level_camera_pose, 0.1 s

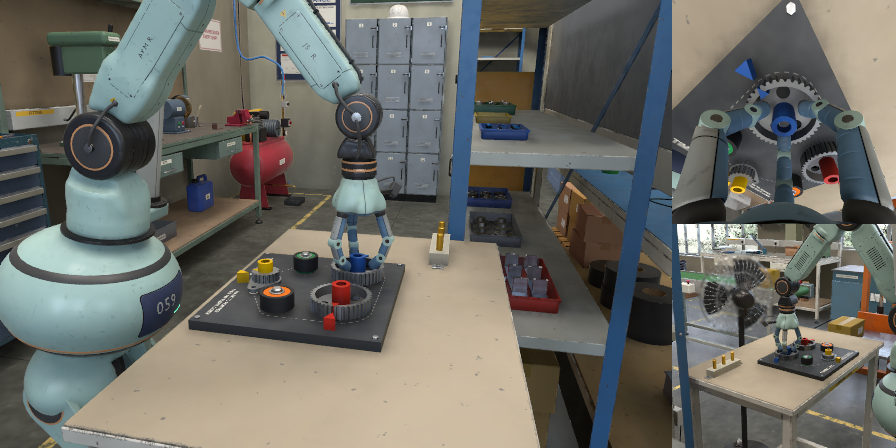R 40 309 867, 0 100 0, 19 0 -98, 38, tips 0 -27 146, 24 14 147, -24 14 146. Base. Camera 359, 0 27 96, 100 0 0
R510577467500600500519500402038t500500500i500500500m500500500 B500500500

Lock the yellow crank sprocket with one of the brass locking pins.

R510576467500600500519500402039m500499500
